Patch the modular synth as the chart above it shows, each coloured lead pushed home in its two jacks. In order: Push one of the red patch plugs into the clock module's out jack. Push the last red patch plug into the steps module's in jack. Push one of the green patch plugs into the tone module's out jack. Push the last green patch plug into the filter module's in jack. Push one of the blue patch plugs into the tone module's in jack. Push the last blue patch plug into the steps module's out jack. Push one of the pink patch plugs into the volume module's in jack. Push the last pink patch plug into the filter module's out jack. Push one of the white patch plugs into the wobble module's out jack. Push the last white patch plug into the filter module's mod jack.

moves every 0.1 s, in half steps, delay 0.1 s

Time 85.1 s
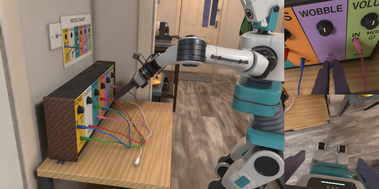C520 R578520546500600500547500588128e636475588 L471603514428569509512500599010e539533440

L494524501
L494514501
L494508501
L492502501
L490500501
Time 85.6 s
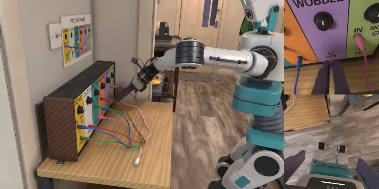C520 R578520546500600500547500588128e636475588 L470608514429569509512500599010e538535441

L488500501
L484498502
L480496502
L480496502
L480496500
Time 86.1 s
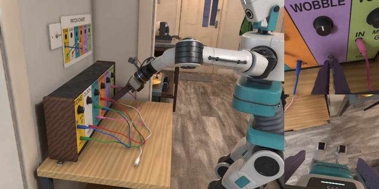C520 R578520546500600500547500588128e636475588 L466608515429570509512500599010e537535442

L476494501
L476494501
L480494500e499494506
hold
L488496499
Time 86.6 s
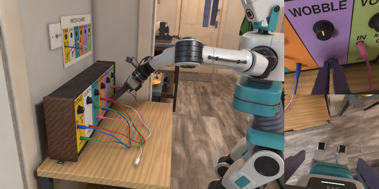C520 R578520546500600500547500588128e636475588 L465608515430571509513500599010e537534443

L496498498
L498498500
hold
hold
L496498500500500502513
